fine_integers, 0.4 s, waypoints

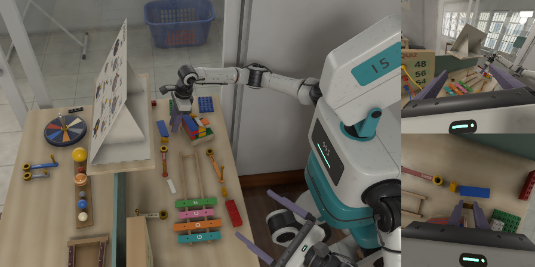R 569 -429 24, 25 2 -97, 9 -100 0, 30. L 413 179 268, 58 -81 -7, -74 -56 38, 128. Base. Camera 650 701 1165, -12 -68 -72, -99 17 0
56904,-42928,2408,-31023,-1383,-4035,3036,41273,17859,26837,17608,-5043,13409,12800,0,0,0

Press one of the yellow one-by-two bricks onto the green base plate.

56914,-44984,8574,-31090,-841,-4057,2041,41260,17875,26842,17605,-5043,13411,12800,-12,1,0
